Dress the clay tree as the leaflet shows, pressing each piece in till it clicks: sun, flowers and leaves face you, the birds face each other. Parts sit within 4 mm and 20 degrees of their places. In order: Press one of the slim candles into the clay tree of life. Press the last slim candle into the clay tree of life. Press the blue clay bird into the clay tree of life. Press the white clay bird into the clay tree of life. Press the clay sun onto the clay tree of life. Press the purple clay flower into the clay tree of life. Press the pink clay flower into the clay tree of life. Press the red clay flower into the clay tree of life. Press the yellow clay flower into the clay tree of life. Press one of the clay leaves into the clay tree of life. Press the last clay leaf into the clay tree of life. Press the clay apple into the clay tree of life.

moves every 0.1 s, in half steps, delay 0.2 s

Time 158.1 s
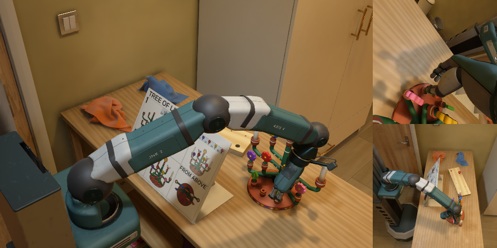C537 R576728460510594532424528441044t515516624i521576625m504574625e511635442

R452434544517454492500
R452450564516448489500
R457462567516446489500
R462468566516444489500
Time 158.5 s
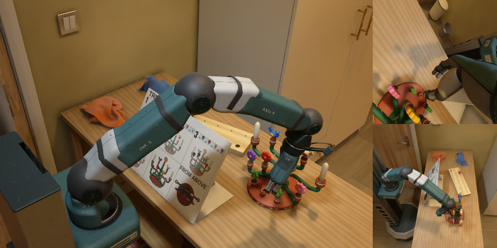C537 R567714468505589545448541425051t515514625i521579625m504580625e498619442

R466474564514444488500
R466480564516446486500
R469482563514446485500
R470484561514444485500
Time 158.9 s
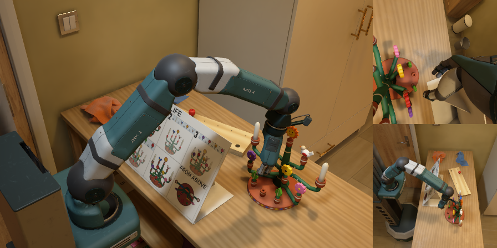C537 R559708481494584554481552417051t515514625i521579625m504580625e489611445

R471486559512444484500
R471488562512446484500
R473488563510446483500
R471490562509446482500
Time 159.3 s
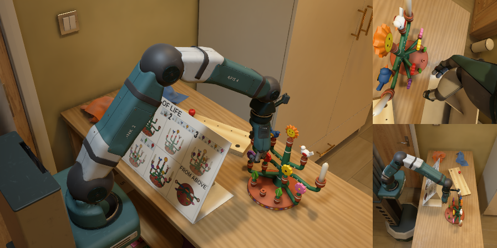C537 R551704496479580556527560425051t515514625i521579625m504580625e482607447

R471492562509446482500
R471494562508446479500
R473494563508446479500
R470494564506446478500
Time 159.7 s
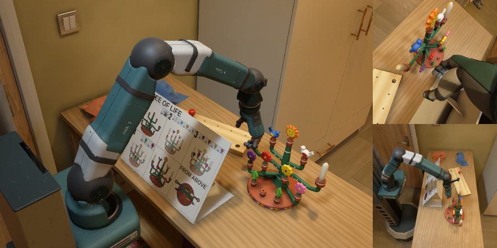C537 R545703510468580550562558447051t515514625i521579625m504580625e477605450

R469496566506446478500
R468496567504446479500
R468498567504448479500
R468500567505448477500
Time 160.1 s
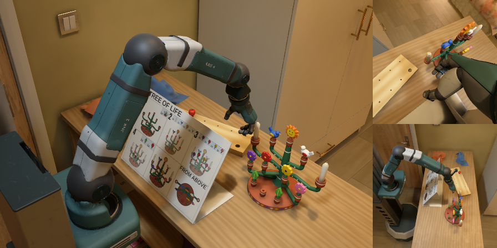C537 R540702521463584540584549476051t515514625i521579625m504580625e473605453

R467502569504448474500
R465502572503448476500
R464504574501448475500
R461506575501448475500
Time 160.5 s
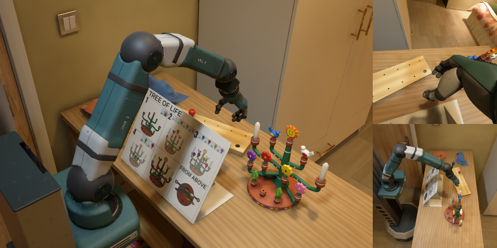C537 R532702537465590525593531518051t515514625i521579625m504580625e471606458

R460508577501448475500
R459512578501448472500
R457516582501448472500
R454520587500448474500
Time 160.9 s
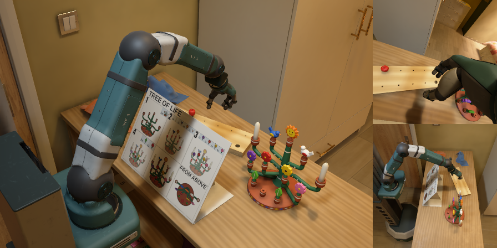C537 R525704553476596513583514553051t515514625i521579625m504580625e470609465

R452526590498450473500
R452534590498452476500
R453542588500456477500
R452550586500464481500
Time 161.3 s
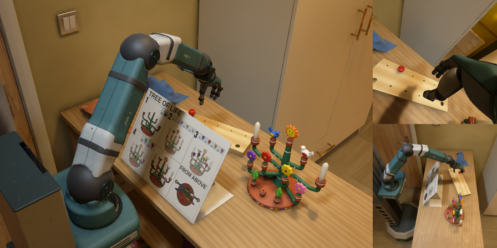C537 R517710571492600504559501581051t515514625i521579625m504580625e469617475

R455556581500474488500
R464558567501484494500
R470556552501490498500
R479546534
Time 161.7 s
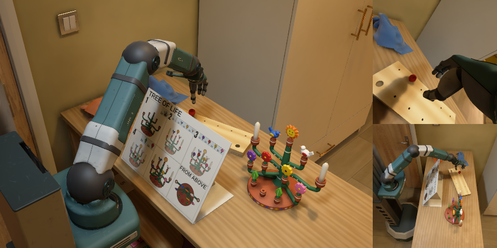C537 R508722588502600503540497592051t515514625i521579625m504580625e468629487

R485536524502498501500
R493520512
hold
hold
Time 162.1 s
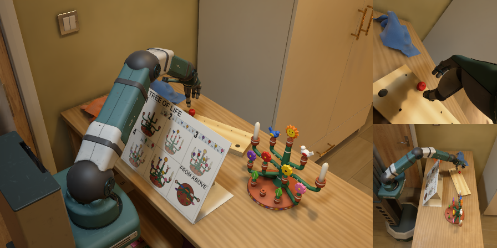C537 R505729594501600503538497593051t515514625i521579625m504580625e468636492

hold
R501532503t500506500i500495500m500495500
R501562505
R502566504t500506500i500495500
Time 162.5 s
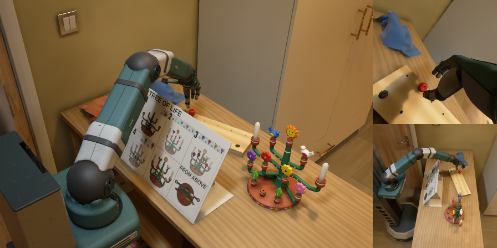C537 R505734594501600503538496593046t515516625i521577625m504577625e468638493

R502550501t500505500i500495500m500496500
R501528498t500504500i500496500m500496500
R500514500t500504500i500496500m500496500
Rt500505500i500496500m500496500
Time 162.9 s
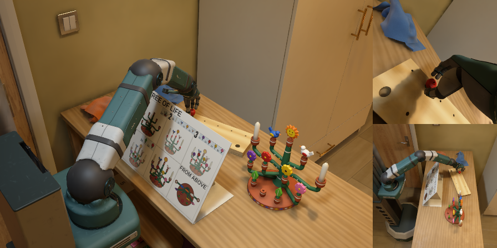C537 R505743595501600503538496592036t515522625i521572625m504573625e469644496

Rt500505499i500496500m500496500
R501500498t500505499i500496500m500496500
Rt500504500i500496500m500496500
Rt500501500i500499500m499500500
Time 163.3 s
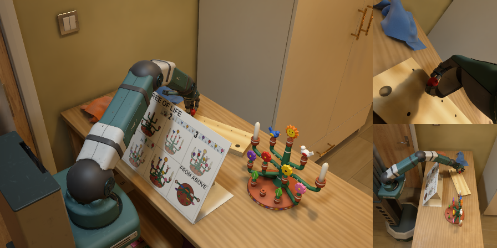C537 R505743595501600503538496592026t515527624i521567625m504568625e469645496

Rt500506499i500497499m500499500
Rt501512497i499494498m500498499
Rt501512497i499493498m501496499
Ri499493498m500495498
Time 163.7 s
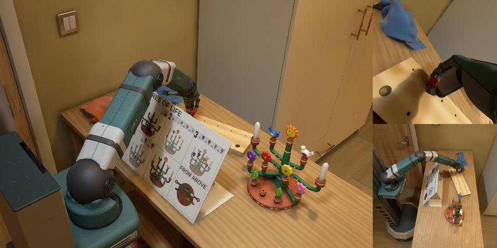C537 R505743595501600503538496592024t515528624i521566625m504568625e469645496

Rt500508498i500494499m500496499
R500496500
R500482500
R501464498
R500440496
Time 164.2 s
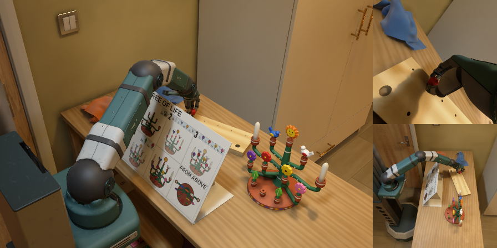C537 R505743595501600503538496592024t515528624i521566625m504568625e469644495

R504424490
R511416471500504500500
R517418449500506500500
R523422432500508500500
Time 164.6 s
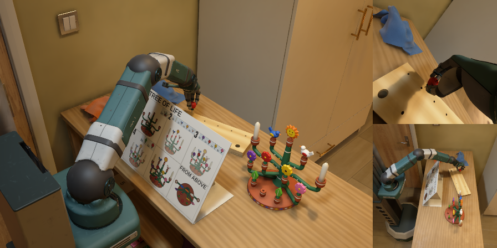C537 R507727592502600504539496592024t515528624i521566625m504568625e468634490

R526430422500508500500t501510497i499493498m501495498
R530438416500510500500t501511497i499492498
R532442414500510500500t501512497
R534446410500512500500
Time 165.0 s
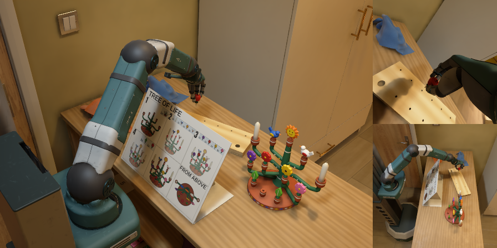C537 R512712576502600505545495589023t515528624i521566625m504568625e467617477

R536450410500514500500
R539456409500514500500
R540460407501514498500
R542462404501516498500
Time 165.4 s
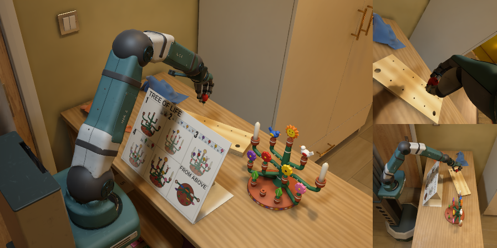C537 R517702559503600506552493585023t515528624i521566625m504568625e464606463

R545466403500516500500
R549472404500518500500
R549476404501518498500
R552480403501520498500
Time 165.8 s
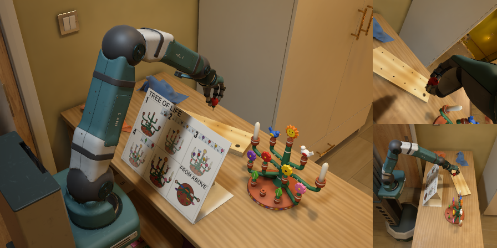C537 R527694537505600507563492577023t515528624i521566625m504568625e461599450

R555484402501520498500
R557490403498522499500
R559496403498522499500
R561500404501522498500
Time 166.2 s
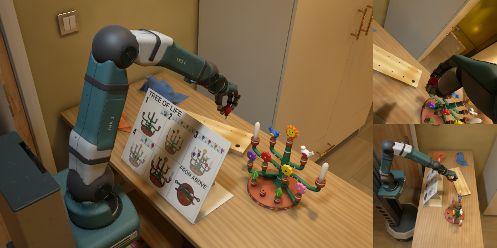C537 R537690517507599507574490567023t515528624i521566625m504568625e459596440

R563506405501524498500
R566514407499524497500
R568520408499522497500
R568526412499522497500
